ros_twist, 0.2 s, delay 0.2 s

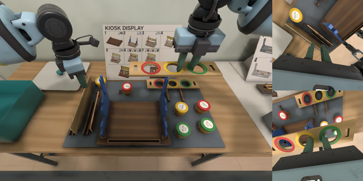R 482 -161 268, 1 -1 -100, -1 -100 1, 27. L 490 201 194, 0 0 -100, -89 -46 0, 22. Base. Head 0 50. Camera 176 0 519, 64 0 -77, 0 -100 0

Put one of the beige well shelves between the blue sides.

right_twist: {linear: {x: -0.146, y: 0.167, z: -0.060}, angular: {x: 0.00, y: 0.00, z: 0.00}}
right_gripper: {position: 0.000}
left_twist: {linear: {x: 0.044, y: 0.057, z: -0.022}, angular: {x: 0.00, y: -0.01, z: -0.72}}
left_gripper: {position: 0.022}
cmd_vel: {linear: {x: 0.000, y: 0.000}, angular: {z: 0.00}}
head: {pan: 0.00, tilt: 0.00}
